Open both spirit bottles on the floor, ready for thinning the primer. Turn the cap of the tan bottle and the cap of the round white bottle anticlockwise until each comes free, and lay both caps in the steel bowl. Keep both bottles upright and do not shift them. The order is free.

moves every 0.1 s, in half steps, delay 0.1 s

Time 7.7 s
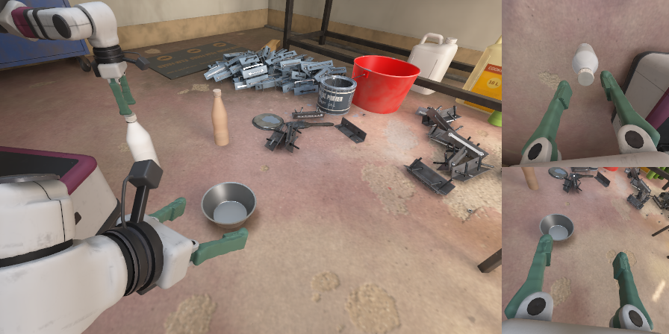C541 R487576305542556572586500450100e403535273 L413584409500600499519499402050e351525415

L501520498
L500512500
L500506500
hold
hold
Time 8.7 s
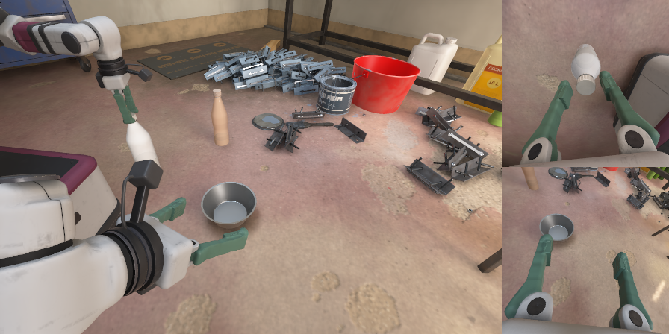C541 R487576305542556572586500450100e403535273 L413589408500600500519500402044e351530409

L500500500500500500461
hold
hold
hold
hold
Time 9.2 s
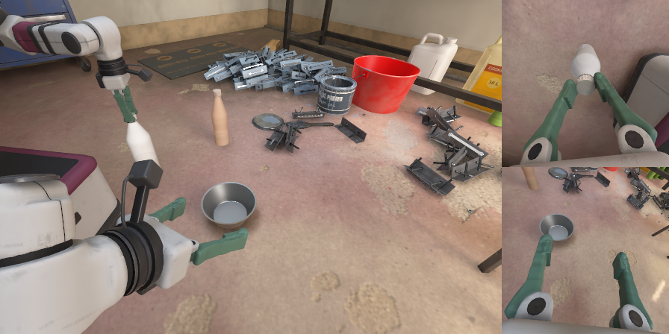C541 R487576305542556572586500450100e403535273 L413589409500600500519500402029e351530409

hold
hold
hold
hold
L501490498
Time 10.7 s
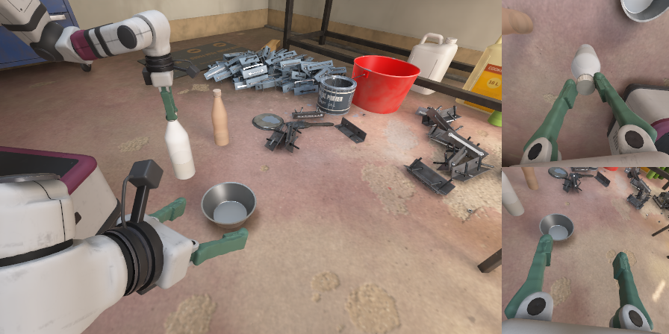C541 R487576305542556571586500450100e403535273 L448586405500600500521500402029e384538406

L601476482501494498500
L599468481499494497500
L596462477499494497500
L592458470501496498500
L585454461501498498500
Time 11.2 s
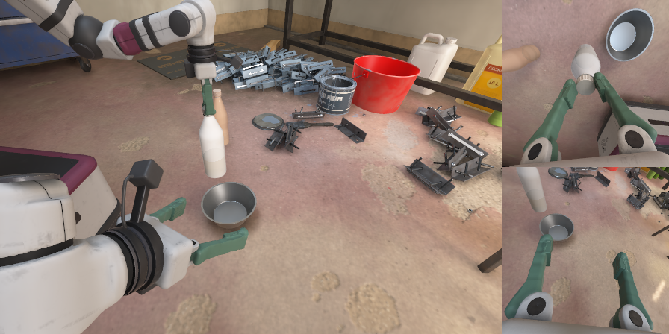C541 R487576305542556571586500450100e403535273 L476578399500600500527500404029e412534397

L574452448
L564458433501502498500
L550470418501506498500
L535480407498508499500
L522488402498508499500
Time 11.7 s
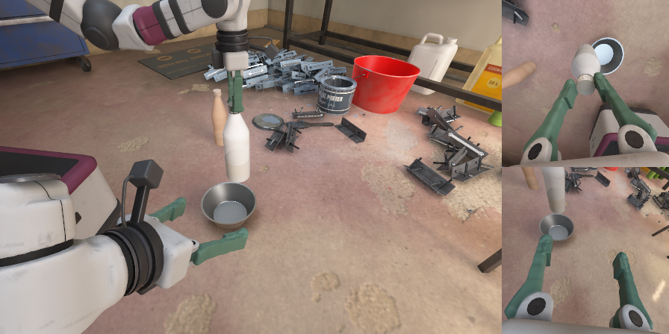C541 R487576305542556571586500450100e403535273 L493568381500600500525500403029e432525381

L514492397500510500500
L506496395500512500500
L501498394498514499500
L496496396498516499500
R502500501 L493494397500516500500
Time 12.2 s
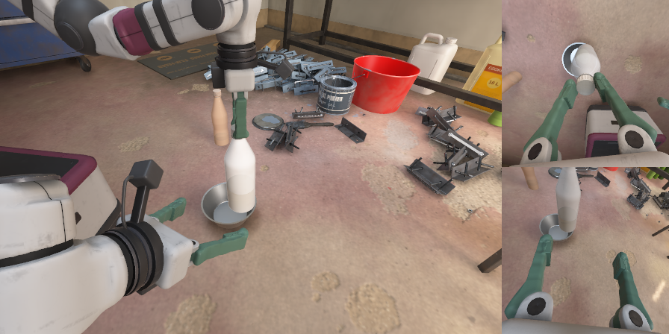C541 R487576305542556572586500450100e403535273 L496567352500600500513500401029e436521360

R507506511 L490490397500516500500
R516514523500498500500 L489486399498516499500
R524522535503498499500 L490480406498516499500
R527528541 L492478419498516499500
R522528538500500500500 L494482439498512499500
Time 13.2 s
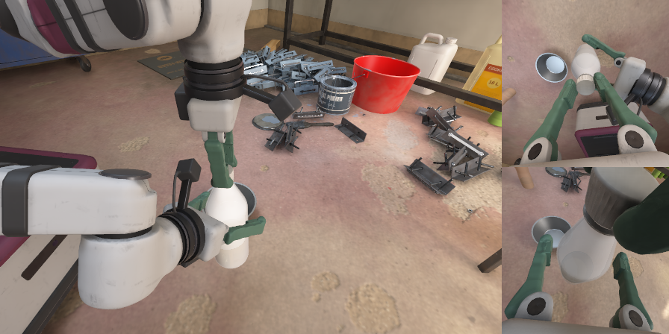C541 R494586318541556572587500450100e417523277 L492561315500600500491500400029e435510336

hold
R500500500500500500460
R500500500500500500460
R500498500500500500460
hold
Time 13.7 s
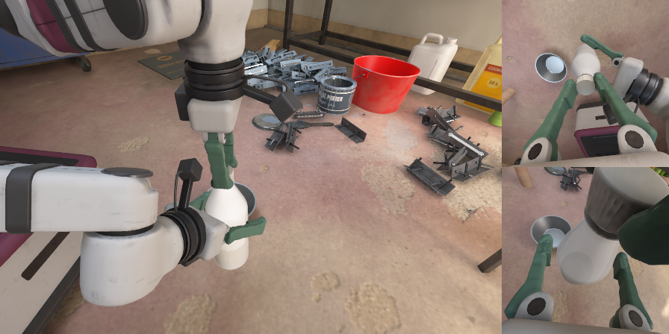C541 R494586318542557571586500450100e418523277 L492561315500600500491500400029e435510336

R500500500500500500460
R500500500500500500460
R500500500500500500460
R501500498500500500460
R501498498500500500490
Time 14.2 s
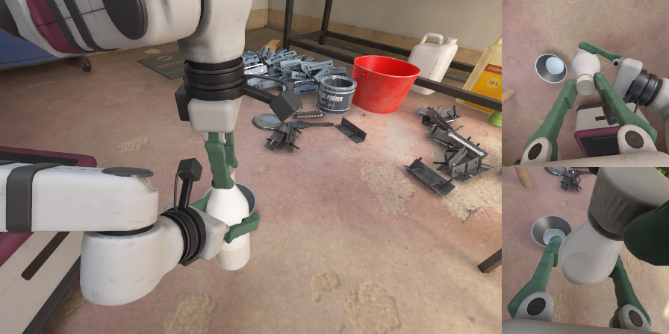C541 R494587318541557571587500450074e418523277 L493561315501600500491500400029e435510336

R501498498500500500490
R500498500500500500490
hold
hold
L497498501
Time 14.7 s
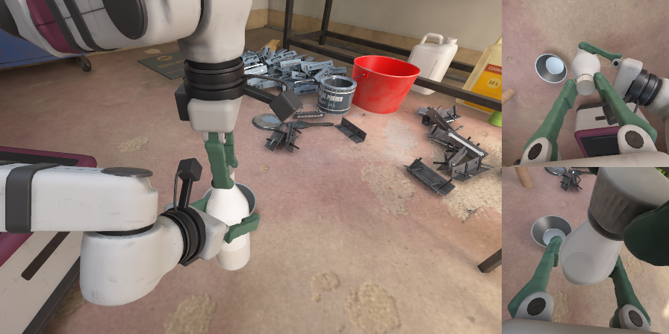C541 R494586318541557571586500450073e418523277 L493561315501600500491500400029e435510336

hold
hold
hold
hold
L497498501502482501500
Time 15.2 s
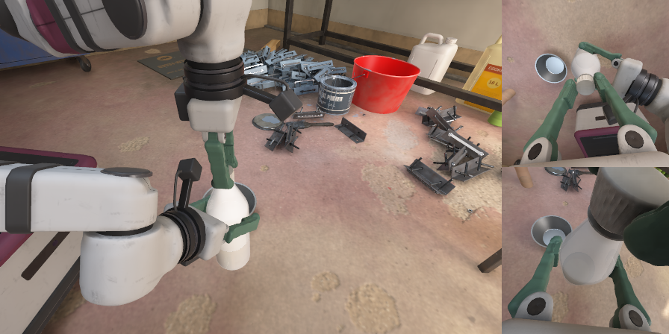C541 R494586318541557571586500450073e417523277 L492561315501600500491500400029e435510336

L497498501502460501500
L500498500500440500500
L499498502500424500500
L499500502500410500500
L500500500502410501500
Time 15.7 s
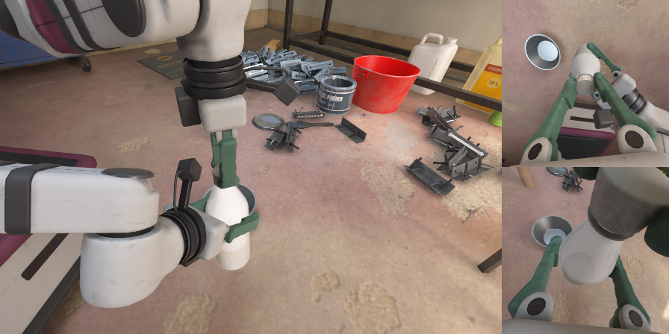C541 R494586318541556572587500451073e418523277 L492561315501600499540499408029e435510336

L498498499502444501500
hold
L498498499500498500500
R500500500
hold
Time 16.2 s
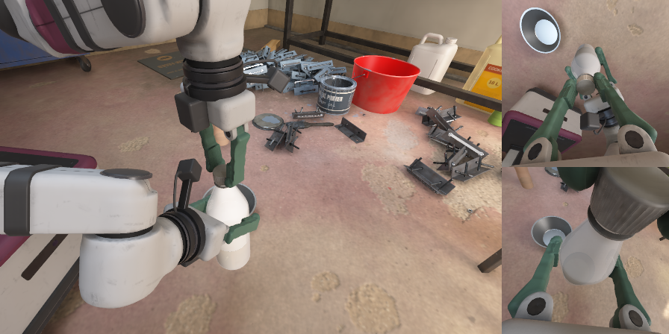C541 R494586318542556572586500450073e418523277 L492561315501600500569499427029e435510336

R500500500499500502527
hold
R502500501498500499500
hold
hold
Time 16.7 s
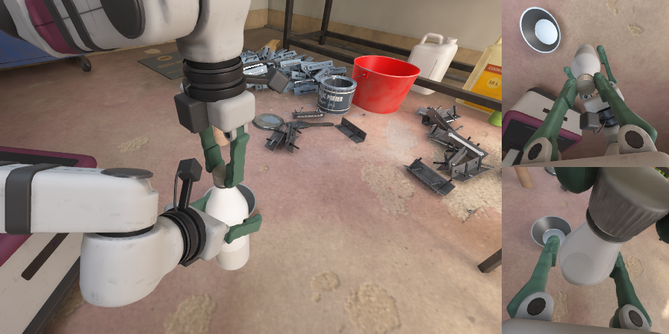C541 R494586318542556571587500450085e418523277 L492561315500600500568500427029e435510336

hold
hold
hold
R499498497 L501498503
R497488489503498499500 L501502510500498500500
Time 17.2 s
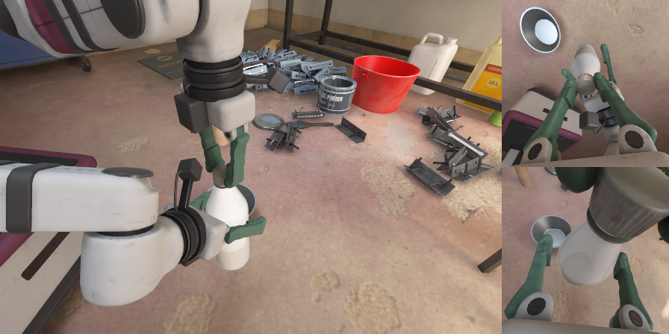C541 R494586318541557571587500450100e418523277 L492561315500600500568500427029e435510336

R491476479 L502504520500494500500
R483468469 L506508534500492500500
R477468464 L507512548500490500500
R477474464 L508514562500488500500
R479480469500500500500 L508516574500486500500
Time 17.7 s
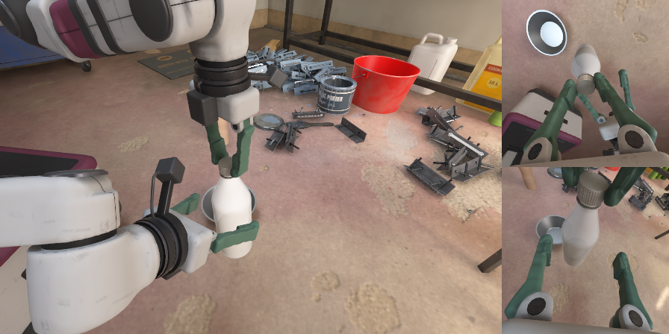C541 R490579310541556572587500450100e409531275 L494563324500600500573500432029e435513340

R483484478 L509514588502484501500
R488488484499500502500 L508512597502484501500
R493494492 L507506599500484500500
L507502599500484500500
L504498600500486500500
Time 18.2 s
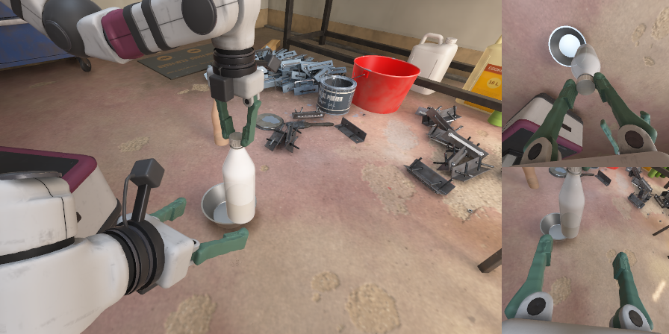C541 R487576305541557571587500450100e403535273 L496567350500600500583500444029e435520355

R500500500 L502498600502488501500
L496500599502488501500
L490500601501488498500
L480504597501490498500
L472510592500492500500
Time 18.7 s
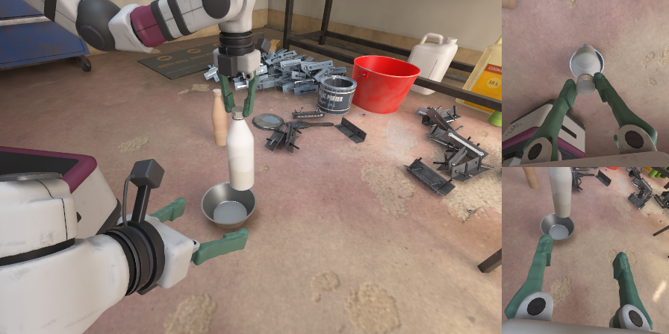C541 R487577305541557571587500450100e403535273 L494567378501600500589499455029e434524375

L457522582499494502500
L444532572
L433538556502500501500
L422540543
L415540531500504500500
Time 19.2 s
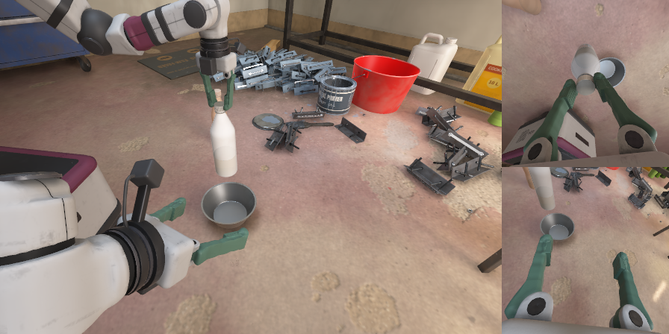C541 R487576305541557571587500450100e403535273 L479576398500600501590500457029e421530393

L410536527
L406528522499506502500
L405522516499506502500
L403516515499506502500
L401512514499506502500
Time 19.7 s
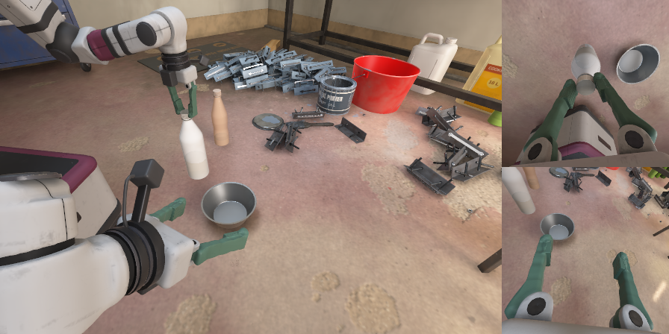C541 R487576305541557571587500450100e403535273 L453584404501600500588499453029e395538403

L401508512499506502500
L403506511
L403504511501502503500
L408502511
L420502511
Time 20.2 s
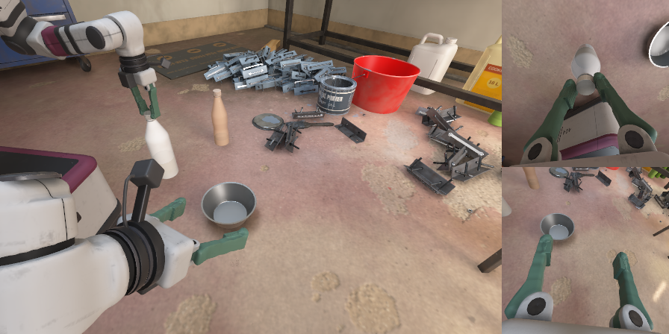C541 R487576305541557571587500450100e403535273 L426587407500600500586500450029e367535409

L433502507500500500500
L457504503
L478508501
L493510500
L497506501
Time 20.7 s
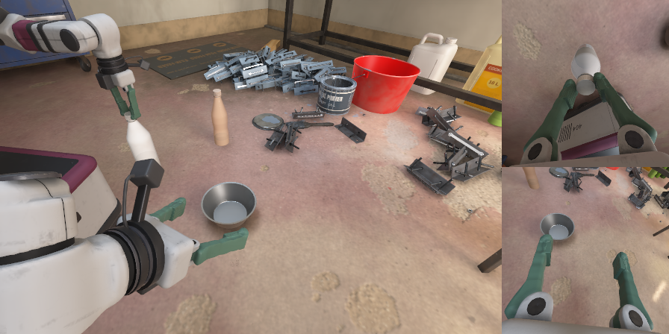C541 R487576305541557571587500450100e403535273 L413588408500600500586500449029e352529410

L500502500
hold
hold
L500502500
L498506499
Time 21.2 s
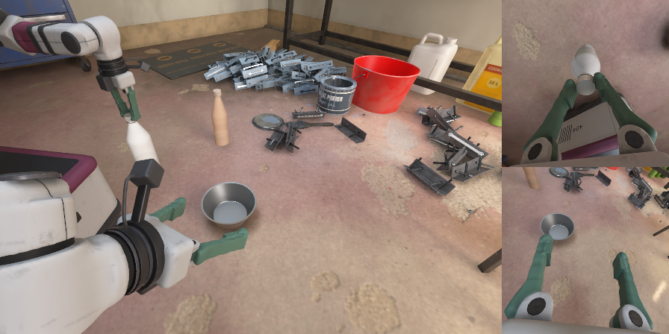C541 R487576305541557571587500450100e403535273 L413589408500600501586500449029e351530409

L497510501
L497512501498492499500
L497512501498456499500
L498512499500416500500
L498512499500398500500
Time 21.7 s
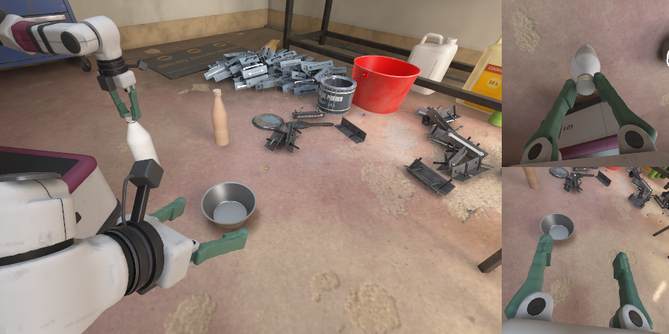C541 R487576305541557572587500450100e403535273 L413589409500600500596500471029e351530409

L498512499498394499500
L498512499498394499500
R500500500 L498512499500392500500
L500512500500394500500
L500512500500394500500
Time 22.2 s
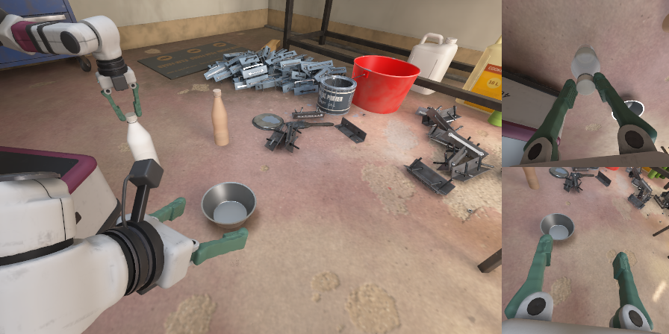C541 R487576305541557572587500450100e403535273 L413589408500600500576500565029e351530409

L500512500500394500500
L499512502500394500500
L499512502500392500500
L499512502500392500500
L499512502500394500500
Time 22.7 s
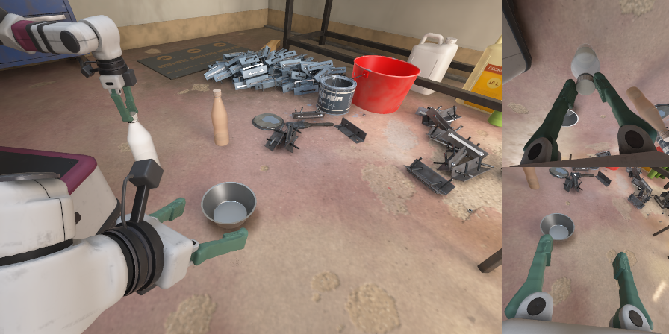C541 R487576305541557572587500450100e403535273 L413589408500600500485500599029e351529409

L499512502500394500500
L499512502500394500500
L499512502502394501500
L499512502500394500500
L498512503500394500500
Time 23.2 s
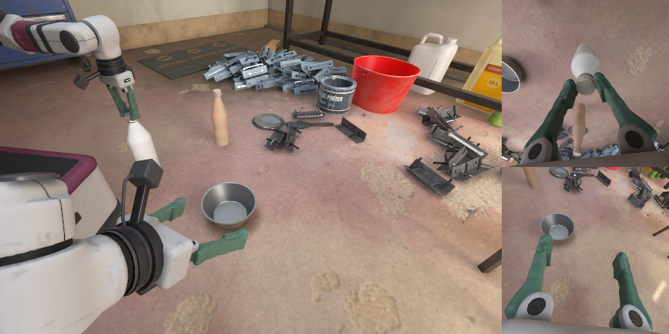C541 R487576305541557571587500450100e403535273 L413589408500600500409500541029e351530409

L498512503500394500500
L498512503499392502500
L498512503499394502500
L498510503500402500500
L497502501500438500500
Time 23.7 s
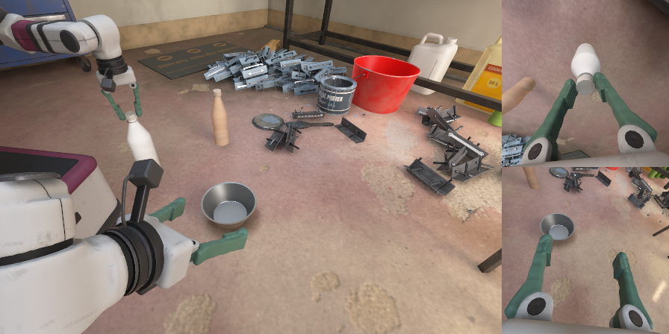C541 R487576305541557572587500450100e403535273 L413589408501600500416501445029e351529410

L500490500499478502500
L500474500
L500462500
L499470502
L500484500500500500500
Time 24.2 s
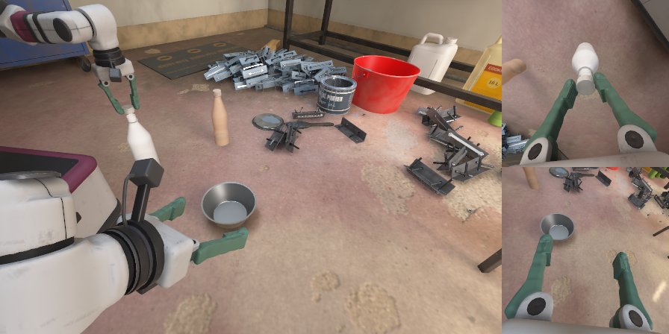C541 R487576305541557571587500450100e403535273 L413583408500600500428500431029e351526414

hold
hold
hold
R501504503498494503500 L521496487498514499500
R499508506497486510500 L543494474498530496500
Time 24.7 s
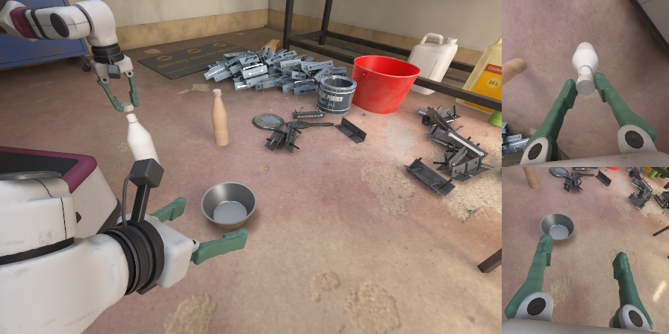C541 R487577305540557572587501451100e403535273 L413581408500600500427500432029e351524416

R498512511495480516500 L564496461497548494500
R497514512495478520500 L582498450498564492500
R497512510496482519500 L597500445499576490500
R496506507498488515500 L606504441501584487500
R498502503498494511500 L610504439504588486500
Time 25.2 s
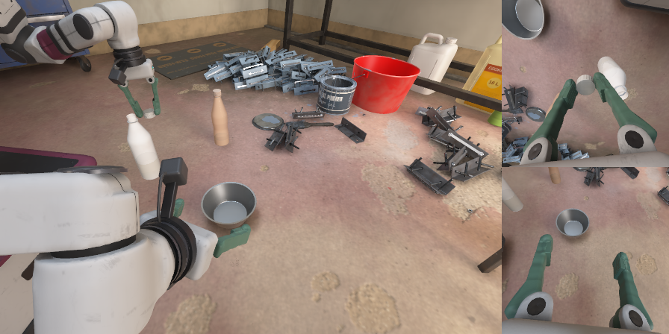C541 R486580308518564575593513466100e416526271 L435581396507600495402506483029e369538403

R497502501499496506500 L611504437505592487500
R498500499498498503500 L608502438508596491500
L606500437512598495500
L602498436513600498500
L599494437513600501500
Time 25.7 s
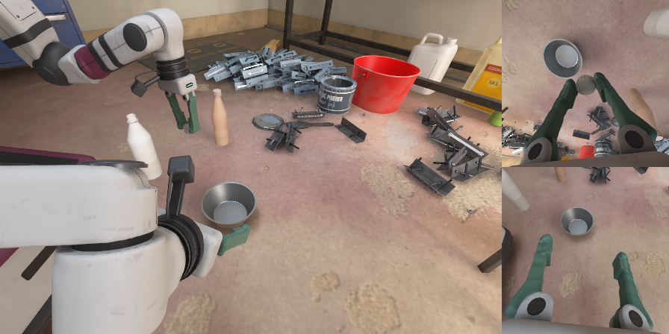C541 R486580308514566574593517468100e420521271 L466581378508600494428510568029e399543382

L591494442512596503500
L580494449509586505500
L561494463507566504500
L542496476504546500500
L524498486503526499500
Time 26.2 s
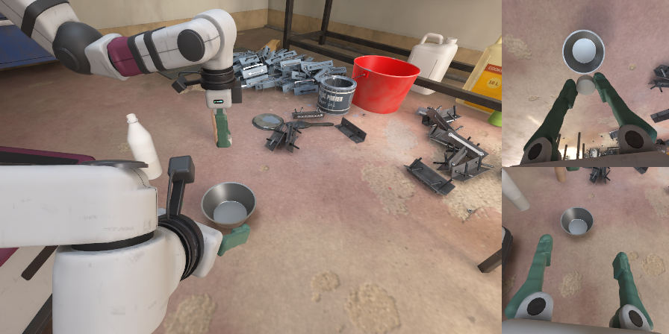C541 R486580308514566574593517468100e420521271 L487580364500600499498501600029e425532367

L513500494500514500500
R500500500 L505500499500506500500
hold
R500500500 L500500500
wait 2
R500506500e500506500 L500506500e500506500
